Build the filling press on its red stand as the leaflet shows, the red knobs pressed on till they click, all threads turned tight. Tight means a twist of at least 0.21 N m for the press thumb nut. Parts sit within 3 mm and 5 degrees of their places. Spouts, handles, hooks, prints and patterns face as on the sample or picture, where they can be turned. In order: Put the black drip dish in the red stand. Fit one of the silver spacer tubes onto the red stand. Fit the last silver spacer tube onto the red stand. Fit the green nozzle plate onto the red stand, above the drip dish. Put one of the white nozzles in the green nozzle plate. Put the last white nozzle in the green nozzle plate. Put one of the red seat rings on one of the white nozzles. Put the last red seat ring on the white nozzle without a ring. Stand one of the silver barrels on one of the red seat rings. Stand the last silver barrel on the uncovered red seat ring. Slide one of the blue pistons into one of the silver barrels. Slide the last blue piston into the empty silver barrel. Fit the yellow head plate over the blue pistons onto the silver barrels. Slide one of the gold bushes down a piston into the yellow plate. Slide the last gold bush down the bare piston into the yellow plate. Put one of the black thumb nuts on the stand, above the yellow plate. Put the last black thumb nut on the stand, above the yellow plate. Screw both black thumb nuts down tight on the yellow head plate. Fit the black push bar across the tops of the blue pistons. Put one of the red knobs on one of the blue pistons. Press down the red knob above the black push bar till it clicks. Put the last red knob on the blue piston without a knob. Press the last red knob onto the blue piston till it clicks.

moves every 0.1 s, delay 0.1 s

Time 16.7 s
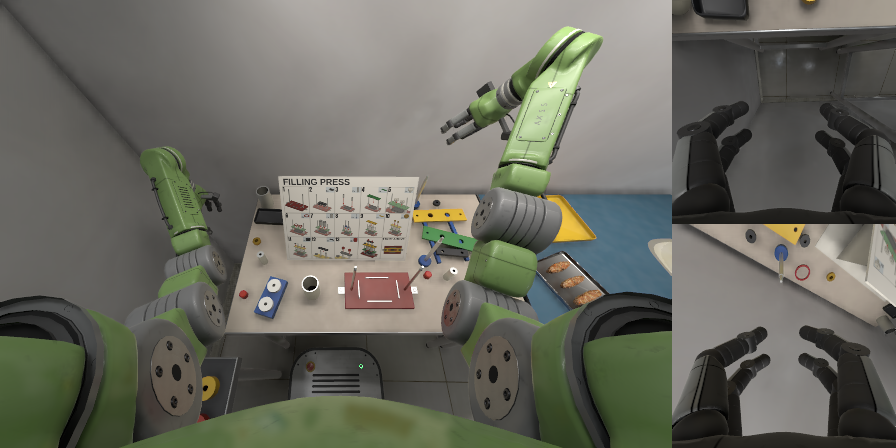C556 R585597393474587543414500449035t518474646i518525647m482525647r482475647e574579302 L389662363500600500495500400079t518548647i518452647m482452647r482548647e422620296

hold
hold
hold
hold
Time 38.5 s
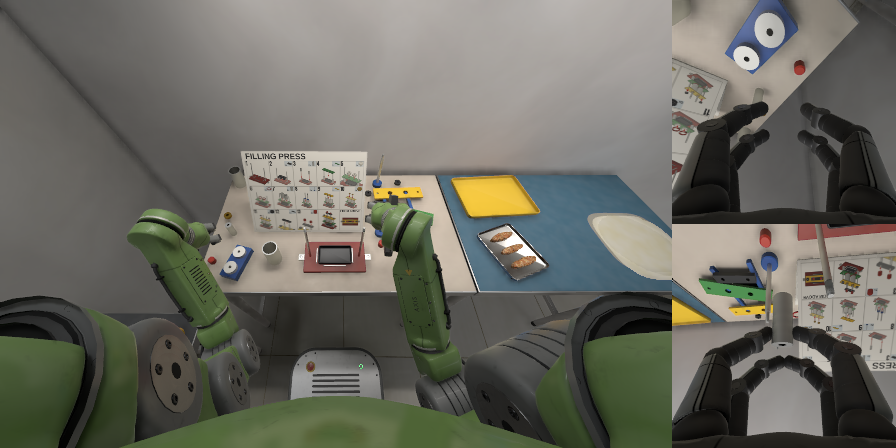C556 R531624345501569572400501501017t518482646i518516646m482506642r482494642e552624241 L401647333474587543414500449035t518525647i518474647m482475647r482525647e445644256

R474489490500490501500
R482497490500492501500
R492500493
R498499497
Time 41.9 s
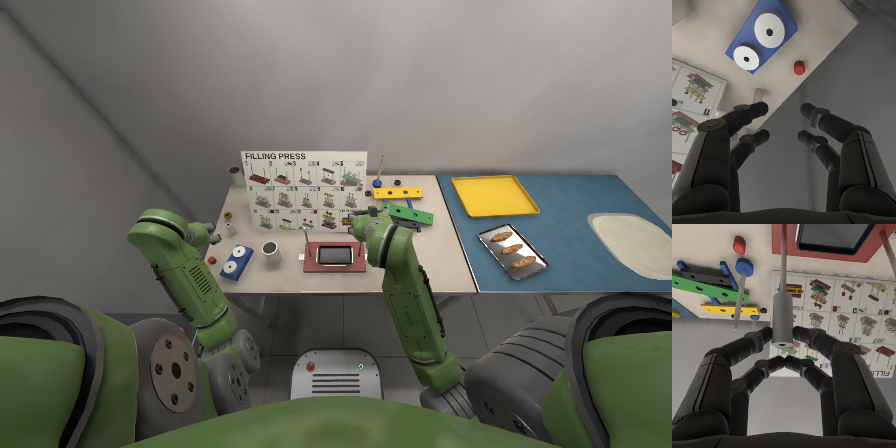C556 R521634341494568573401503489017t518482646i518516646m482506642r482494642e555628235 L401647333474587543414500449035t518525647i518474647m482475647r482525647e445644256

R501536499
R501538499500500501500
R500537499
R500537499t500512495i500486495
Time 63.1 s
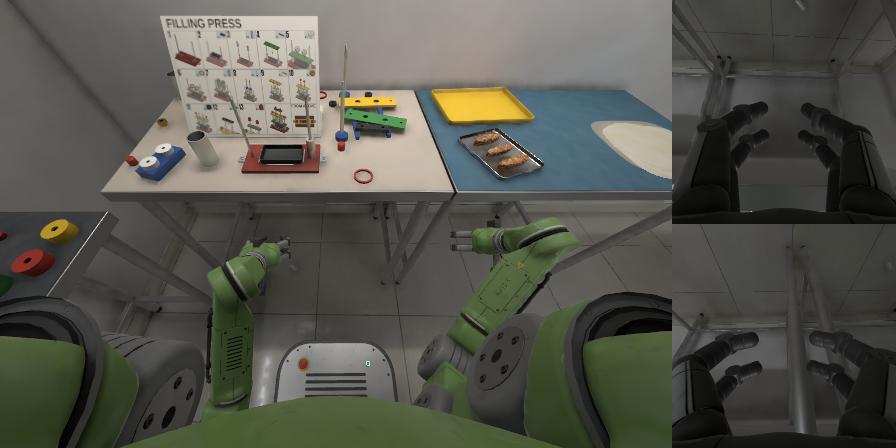C556 R601649334500587550400500499050t518467632i518533632m482533632r482467632e558634252 L456643327500571571400500499036t518526647i518474647m482474646r482526647e450641219

R499520499e500521500 L500521500e500520500
R499519499e500520500 L500519499e500520500
R500519500e500519500 L500519499e500520500
R500519500e500520500 L500520499e500520500
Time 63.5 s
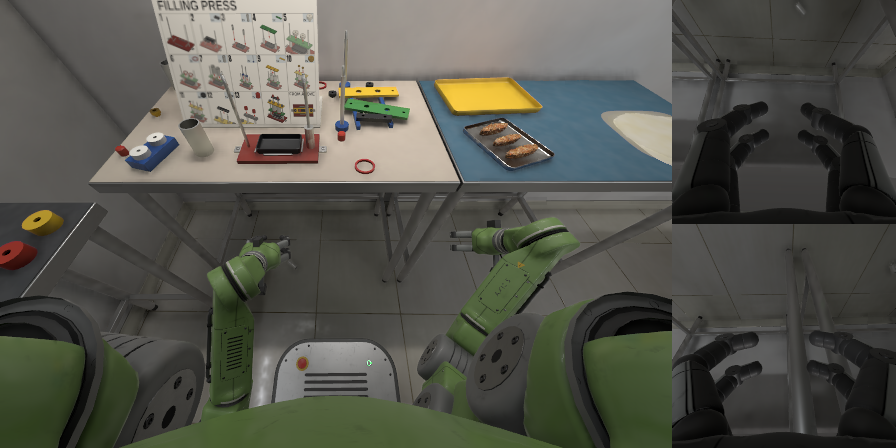C556 R601649334500587550400500499050t518467632i518533632m482533632r482467632e558634252 L456643328500571571400500499036t518526647i518474647m482474646r482526647e450641219

R500519499e500520500 L500519500e500521501
R500518499e500520500 L499518500e500521502
R500515500e501519501 L499515500e501520503
R500511500e501516502 L500512499e500517503
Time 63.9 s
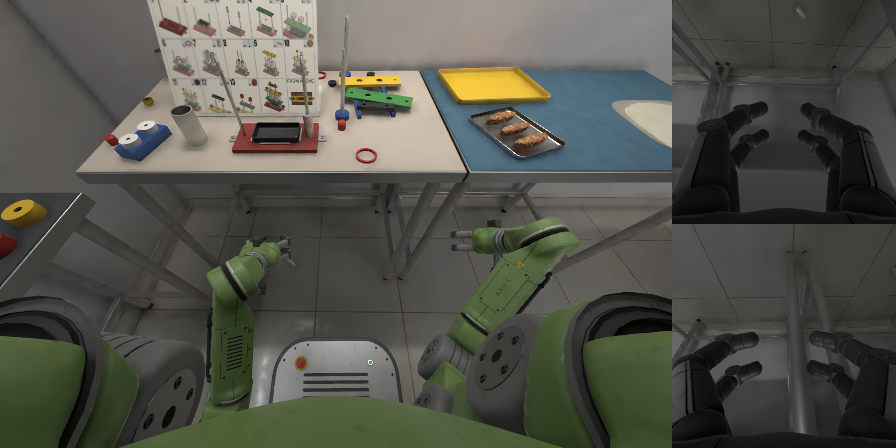C556 R601648334500587550400500499050t518467632i518533632m482533632r482467632e558634252 L456643328500571571400500499036t518526647i518474647m482474646r482526647e450642219

R499508500e501511501 L500509499e500511502
R500505499 L500505500e500507501
R500502499
L500501499
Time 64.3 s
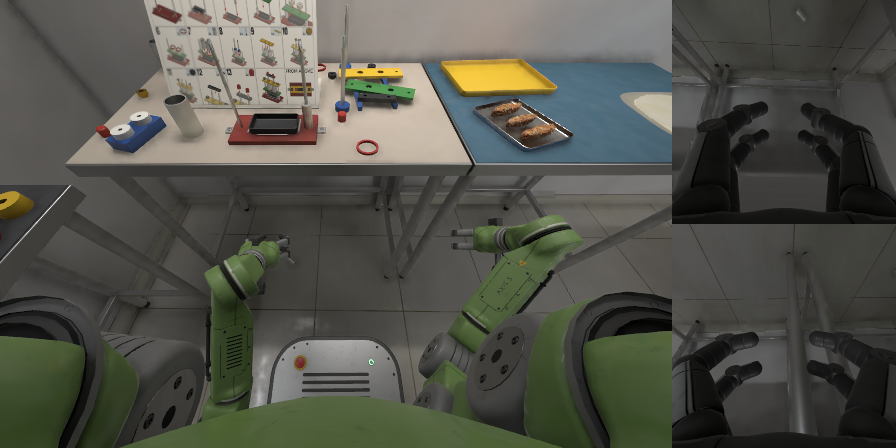C556 R601647334500587550400500499050t518467632i518533632m482533632r482467632e558633253 L456641328500571571400500499036t518526647i518474647m482474646r482526647e450641220

hold
hold
hold
R500501500 L499501500
R500504500e500503500 L499504500e500503500
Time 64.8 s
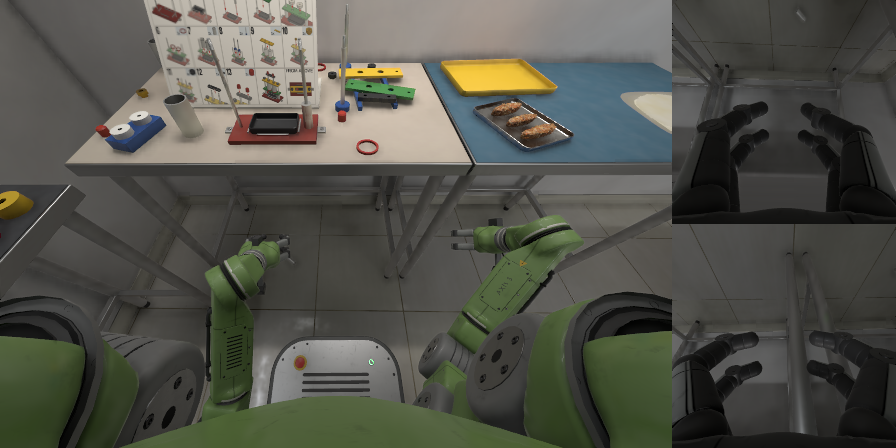C556 R601647334500587550400500499050t518467632i518533632m482533632r482467632e558633253 L456642328500571571400500499036t518526647i518474647m482474646r482526647e450641220

R499507500e500507500 L500507500e500507500
R499511499e500512500 L500511500e500512500
R500515499e500515500 L500515499e500516500
R500518500e500518500 L499518499e500518499
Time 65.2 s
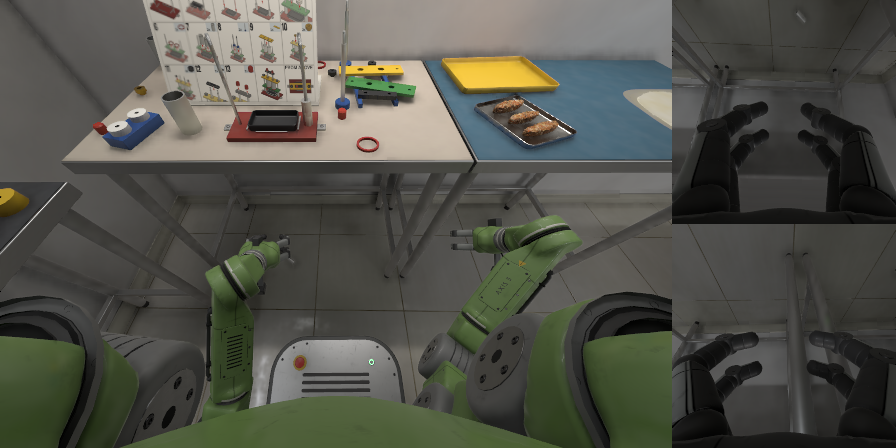C556 R600648334500587550400500499050t518467632i518533632m482533632r482467632e558634252 L456642328500571571400500499036t518526647i518474647m482474646r482526647e450642220

R500521500e499519499 L499521500e500518498
R500523500e499520498 L500523500e500518496
R500521499e499520499 L500521499e500518498
R500519499e500520500 L500520499e500519499
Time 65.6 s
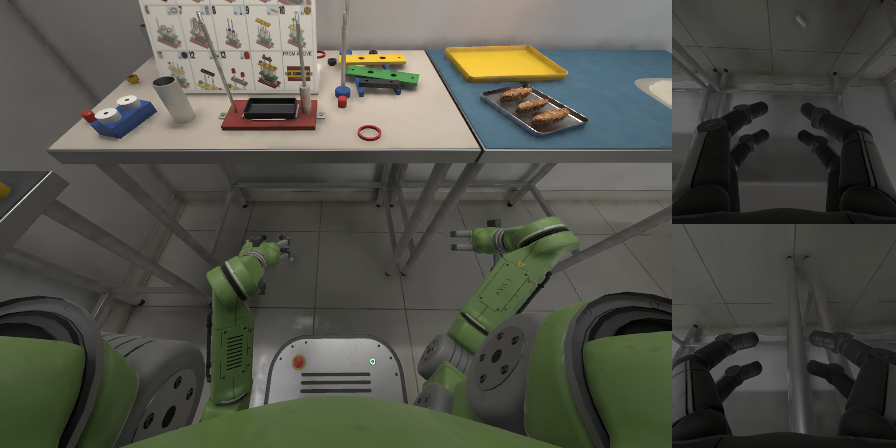C556 R601649334500587550400500499050t518467632i518533632m482533632r482467632e558634252 L456644328500571571400500499036t518526647i518474647m482474646r482526647e450641219

R500519499e500520500 L500519500e500520500
R499520500e500520500 L500519500e500520500
R499518500e500519500 L500518500e500520501
R500519500e500519500 L500519499e500520500
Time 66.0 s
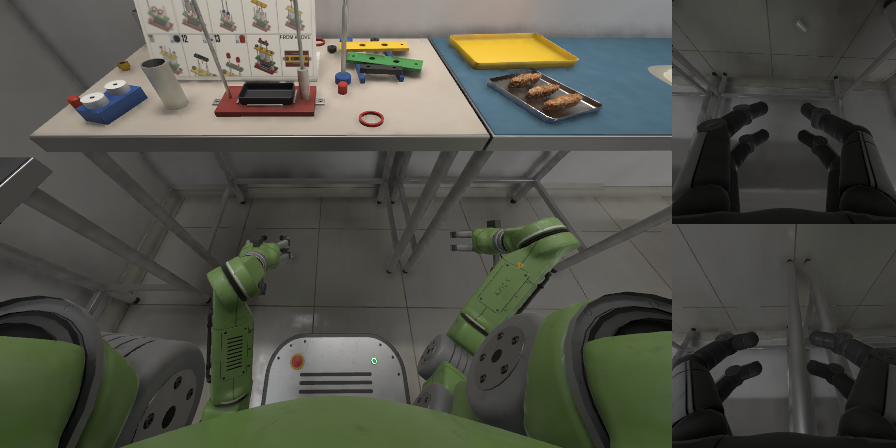C556 R600649334500587550400500499050t518467632i518533632m482533632r482467632e558634252 L456644328500571571400500499036t518526647i518474647m482474646r482526647e450642219

R500519499e500519500 L500519499e500520500
R500520499e500520500 L500520500e500520499
R500519500e500520500 L500520500e500519500
R500518500e500519500 L500519499e500519500
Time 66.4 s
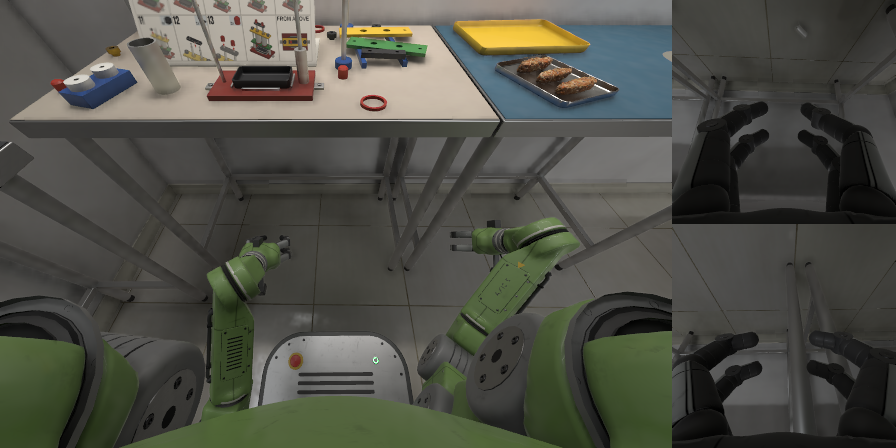C556 R601649334500587550400500499050t518467632i518533632m482533632r482467632e558634252 L456644328500571571400500499036t518526647i518474647m482474646r482526647e450641219

R500518500e500519500 L499519499e500519500
R500519499e500520500 L499519500e500519500
R500519500e500520500 L500519500e500519500
R500519500e500519500 L500519500e500519500
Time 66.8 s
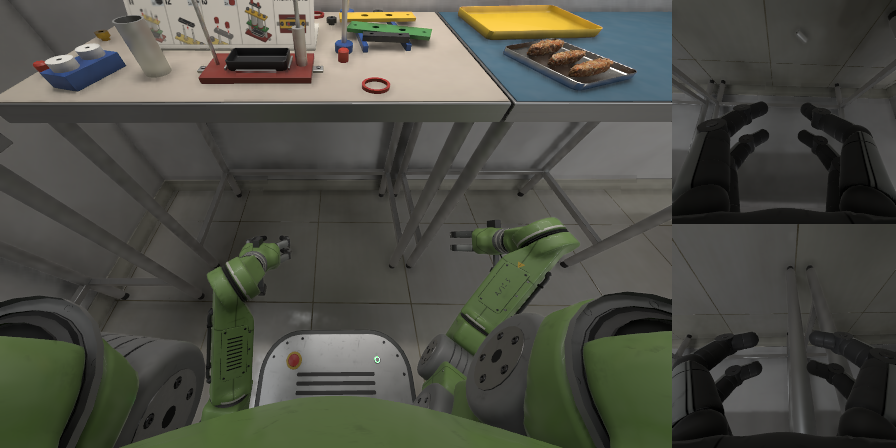C556 R601649334500587550400500499050t518467632i518533632m482533632r482467632e558634252 L456644328500571571400500499036t518526647i518474647m482474646r482526647e450641219

R499519500e500519500 L500519500e500519500
R499518499e500519500 L500518500e500519500
R500518499e500519500 L500518499e500519500
R500518500e500519500 L500519499e500520500
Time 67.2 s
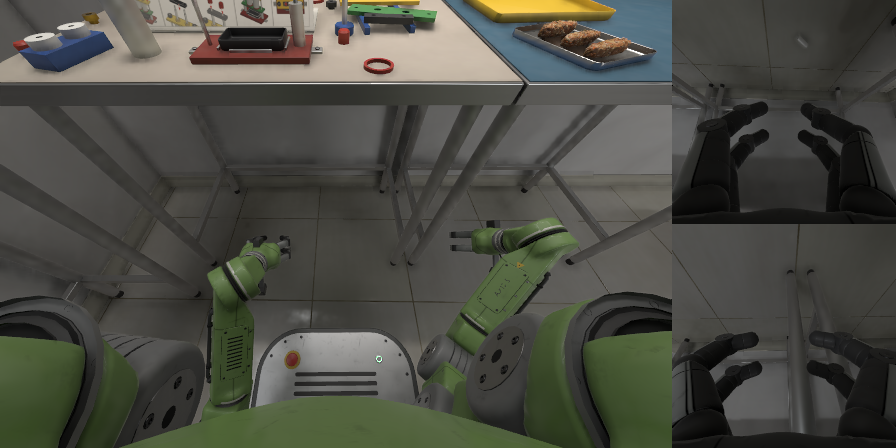C556 R601649334500587550400500499050t518467632i518533632m482533632r482467632e558634252 L456644328500571571400500499036t518526647i518474647m482474646r482526647e450641219

R500518500e500519500 L500519500e500520501
R500518500e500519500 L500518500e500519501
R500518500e500519500 L499518500e500519500
R500519500e500519500 L499519499e500519500
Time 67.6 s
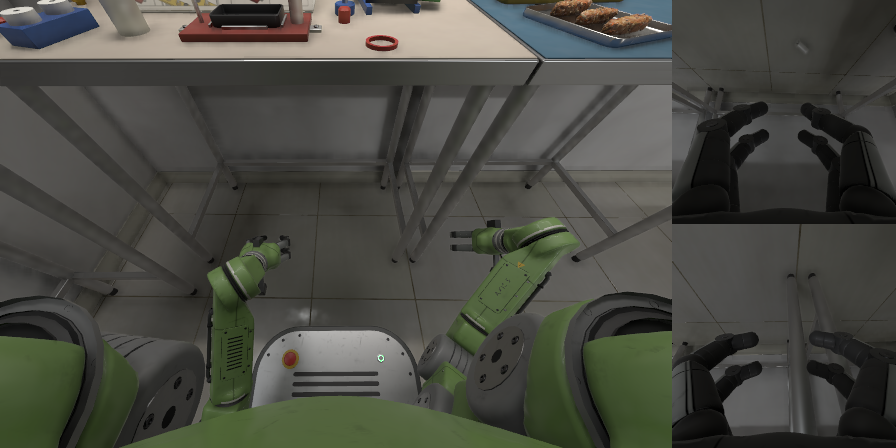C556 R601649334500587550400500499050t518467632i518533632m482533632r482467632e558634252 L456644328500571571400500499036t518526647i518474647m482474646r482526647e450642219

R500519499e500520500 L500519500e500519500
R500518499e500519500 L500518500e500519501
R500517500e500518500 L500518500e500519500
R499519500e500519500 L500519499e500519499
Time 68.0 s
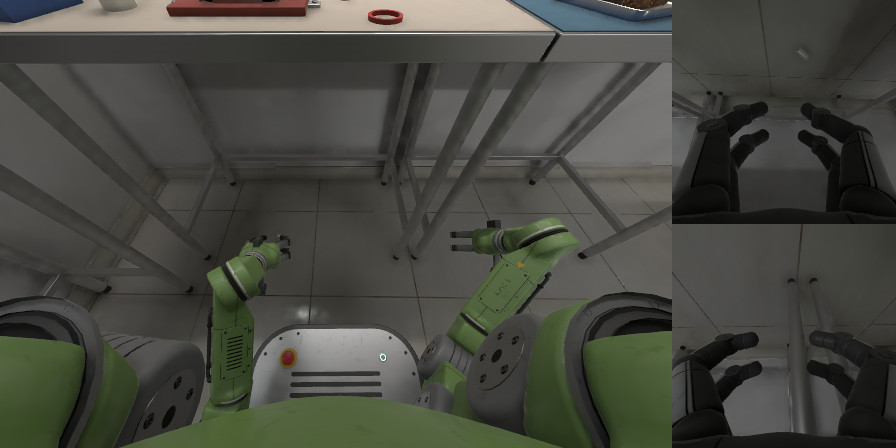C556 R601649334500587550400500499050t518467632i518533632m482533632r482467632e558634252 L456643328500571571400500499036t518526647i518474647m482474646r482526647e450642219

R499520500e500520500 L500520499e500519499
R500518500e500519500 L500518500e500519500
R500517500e500518500 L500518500e500519501
R500518500e500518500 L500518500e500519500
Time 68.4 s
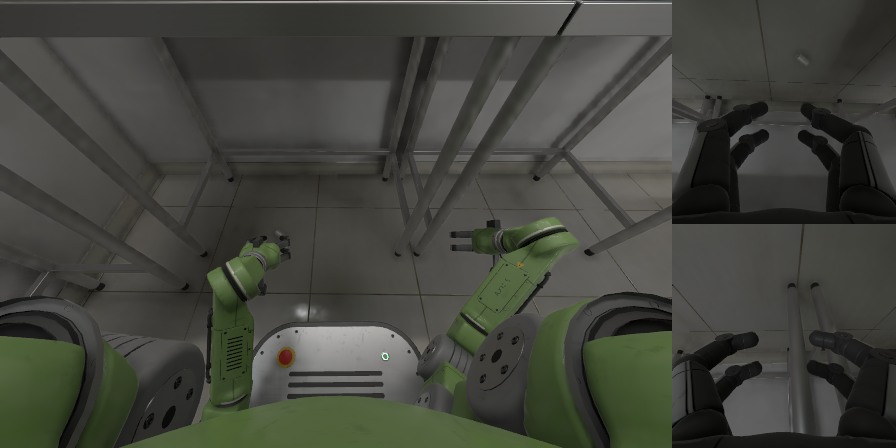C556 R601649334500587550400500499050t518467632i518533632m482533632r482467632e558634252 L456643328500571571400500499036t518526647i518474647m482474646r482526647e450642219

R500518499e500519500 L500518500e500519500
R500515499e501518501 L500515500e500519502
R500512500e502516502 L500512500e501518504
R500507500e501511501 L500508500e500512503
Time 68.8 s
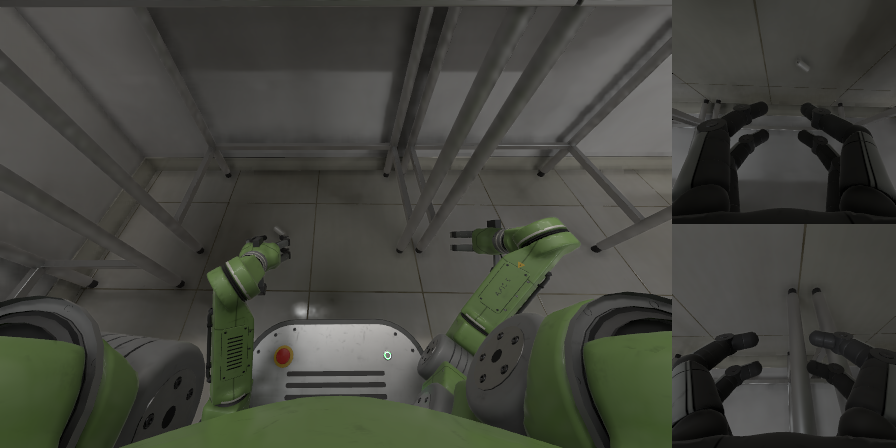C556 R601648334500587550400500499050t518467632i518533632m482533632r482467632e558634252 L456643328500571571400500499036t518526647i518474647m482474646r482526647e450642220

R500503500 Le500507502
hold
hold
L499502501
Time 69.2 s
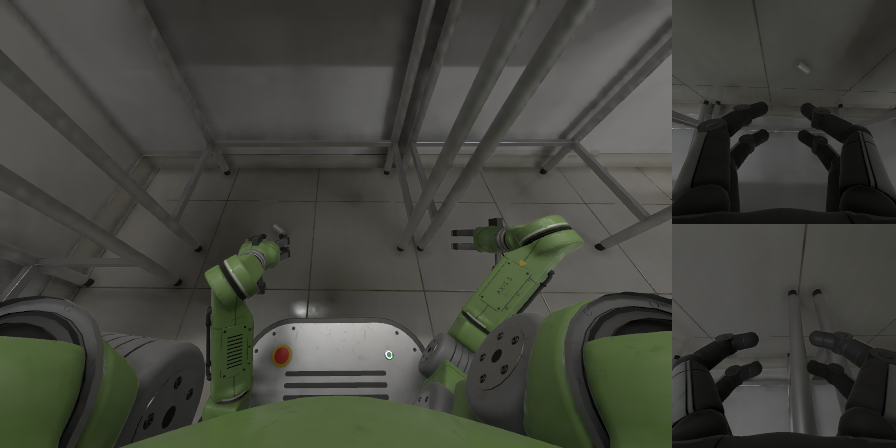C556 R601647334500587550400500499050t518467632i518533632m482533632r482467632e558633253 L456642328500571571400500499036t518526647i518474647m482474646r482526647e450641220

L498509509500496500500e499498503
L497518520500491500500
L496527531500486500500
L494535539500482500500
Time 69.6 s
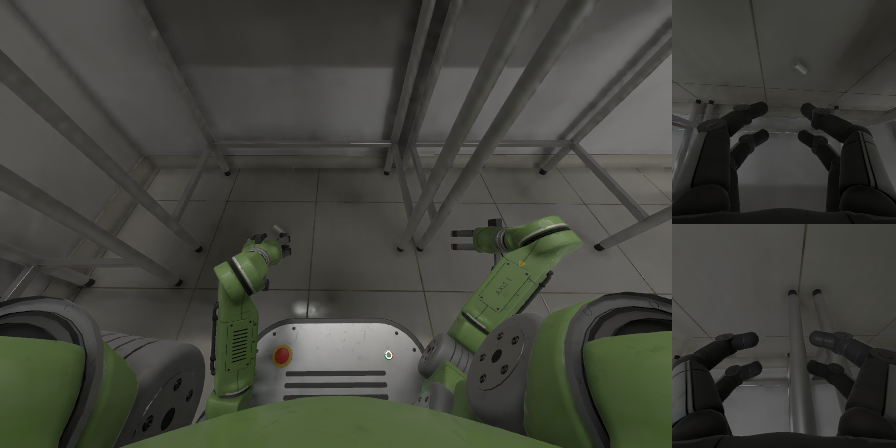C556 R601648334500587550400500499050t518467632i518533632m482533632r482467632e558633253 L455648334493571570400500490036t518526647i518474647m482474646r482526647e449643226

L492538543500480500500
L490540544500480500500
L499500500500500500500
hold
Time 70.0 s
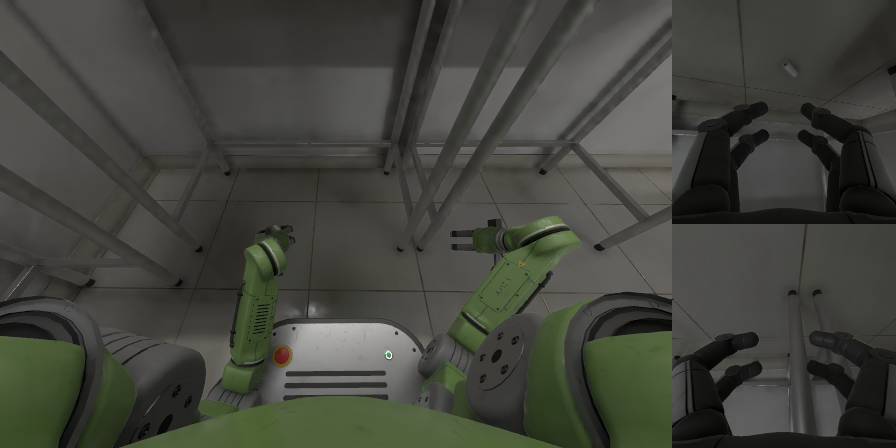C556 R601648334500587550400500499050t518467632i518533632m482533632r482467632e558633252 L453656343483571568403500475036t518526647i518474647m482474646r482526647e450644232

R500499500
L500498500
hold
L500498500
R500495500e500496500 L500494500e500496500
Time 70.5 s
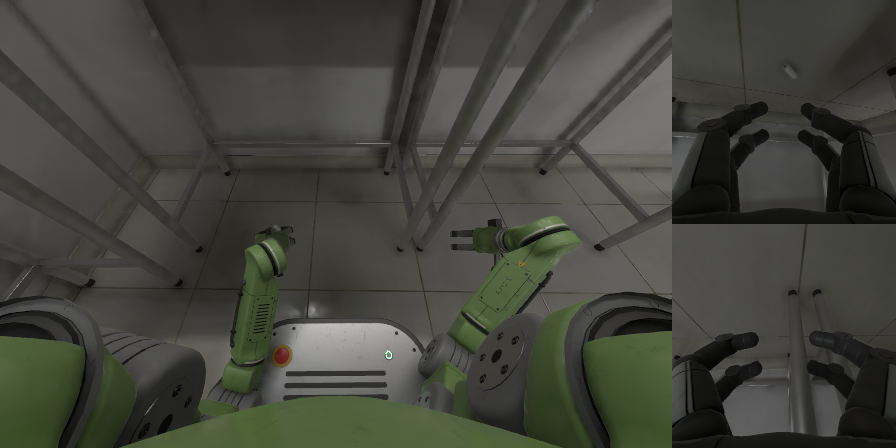C556 R601648334500587550400500499050t518467632i518533632m482533632r482467632e558633253 L453657343483572568403500475036t518526647i518474647m482474646r482526647e450644232

R500487500e500488500 L500487500e500488500
R500479499e500480500 L500480500e500481500
R500475499e500477501 L500475500e500478501
R500473500e501476501 L500473500e500477502
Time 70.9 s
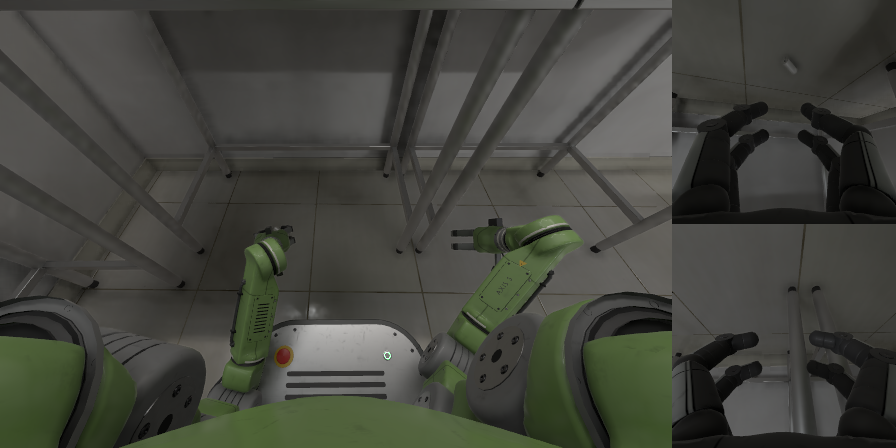C556 R601647334500587550400500499050t518467632i518533632m482533632r482467632e558633253 L453656343483572568403500475036t518526647i518474647m482474646r482526647e450644233

R500475500e501477501 L500475499e500477500
R499479500e499479499 L500480499e500478498
R499486499e498482498 L500486500e499480497
R500494499e498491498
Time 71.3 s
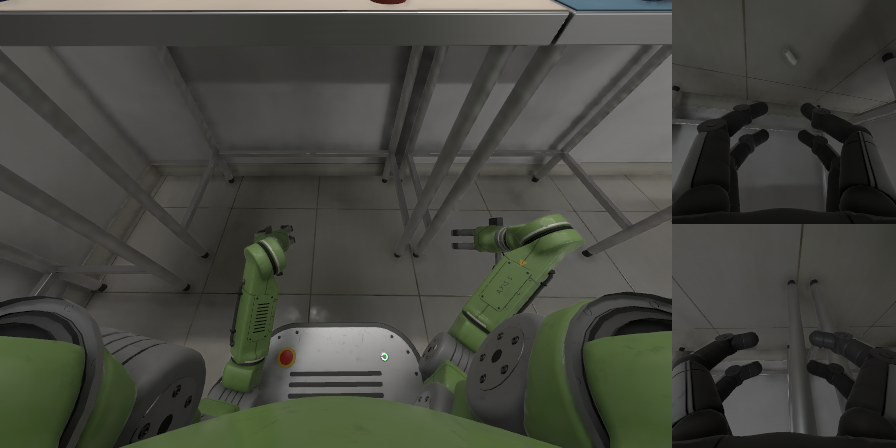C556 R600648334500587550400500499050t518467632i518533632m482533632r482467632e558633253 L453657343483572568403500475036t518526647i518474647m482474646r482526647e450644233

hold
hold
hold
hold
L496505510500496500500
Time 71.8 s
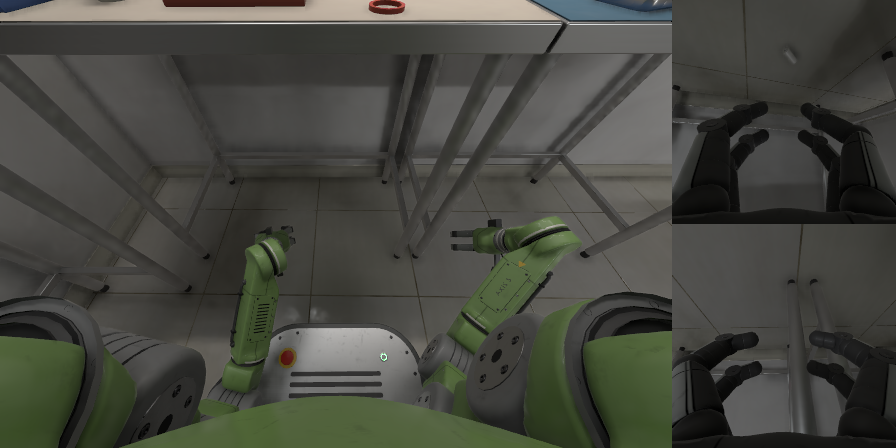C556 R601648334500587550400500499050t518467632i518533632m482533632r482467632e558633252 L453657343483572568403500475036t518526647i518474647m482474646r482526647e450644232

L492511521501491500500
L489518532501486500500
L487524539500484500500
L485530543500483500500
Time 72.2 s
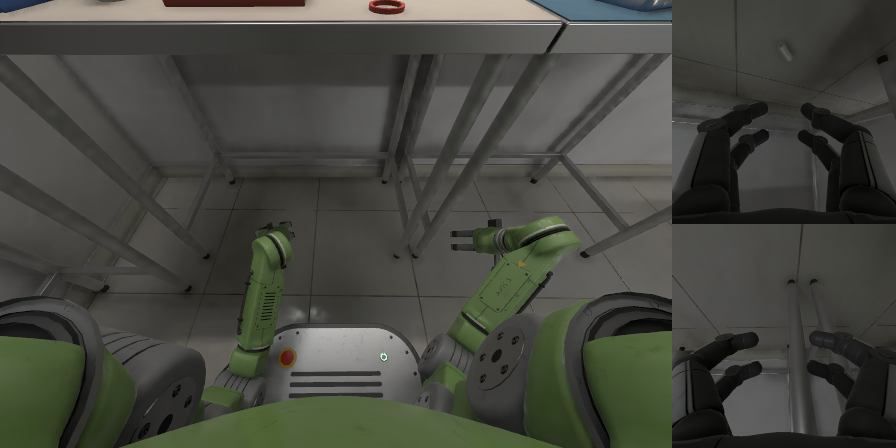C556 R601648334500587550400500499050t518467632i518533632m482533632r482467632e558633252 L449664354473571565408500461036t518526647i518474647m482474646r482526647e452646245

L485533543501482500500
L485537541501483500500
L486539539501484500500
L488541536501485500500
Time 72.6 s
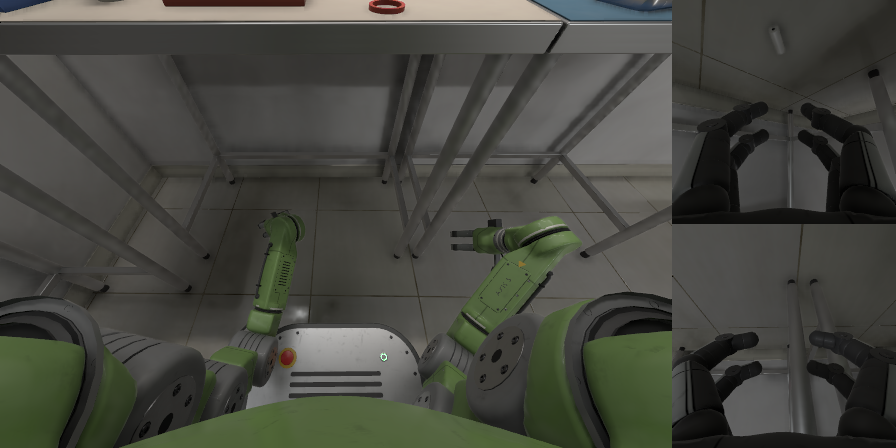C556 R601648334500587550400500499050t518467632i518533632m482533632r482467632e558633252 L442679372457571556421500439036t518526647i518474647m482474646r482526647e456644264

L490542532500487500500
L492540524500490500500
L494535517501492500500
L496527510501495499500
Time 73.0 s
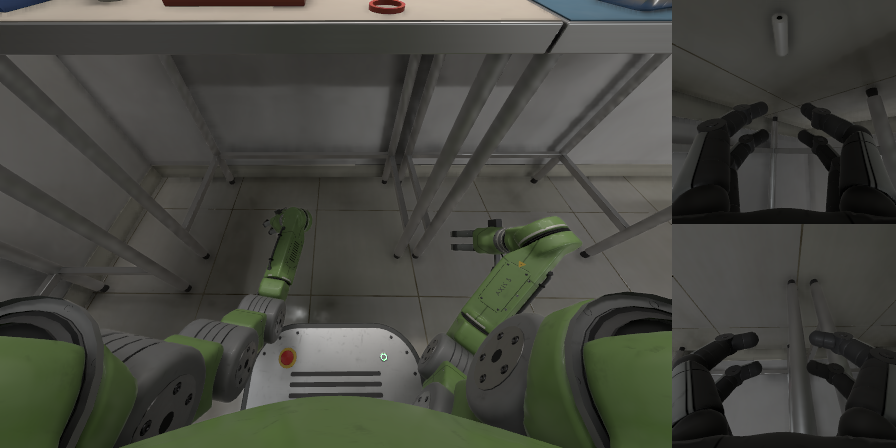C556 R601648334500587550400500499050t518467632i518533632m482533632r482467632e558633252 L437697384447571547434499425036t518526647i518474647m482474646r482526647e458638282

L498519506500497499500
L500511502
hold
L500500499
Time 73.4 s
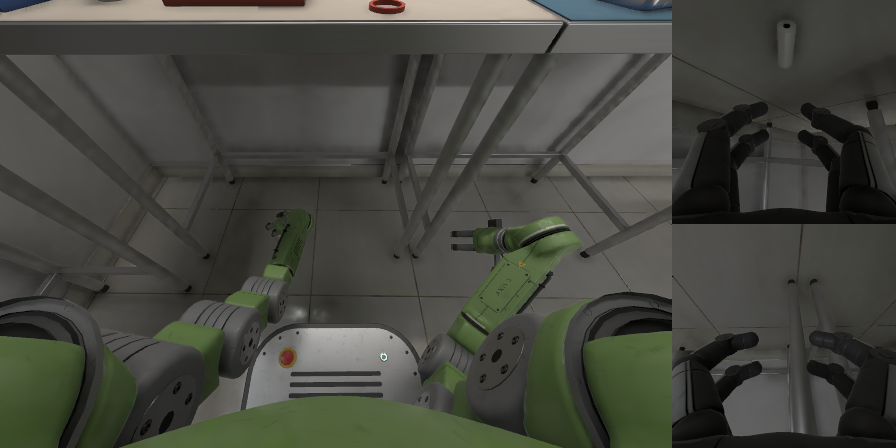C556 R601648334500587550400500499050t518467632i518533632m482533632r482467632e558633252 L436704386445571544437500422036t518526647i518474647m482474646r482526647e459636286

hold
hold
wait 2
L499500501
hold
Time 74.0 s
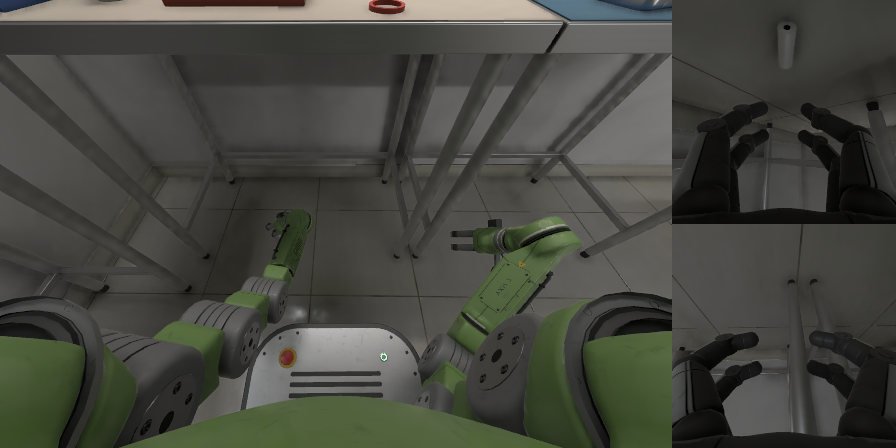C556 R601648334500587550400500499050t518467632i518533632m482533632r482467632e558633252 L436704387445571545437500422036t518526647i518474647m482474646r482526647e459636286

hold
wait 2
R500504500e500505500 L500504500e500505500
R500512500e500512500 L500512499e500513500
R499519500e500519500 L500520499e500519501
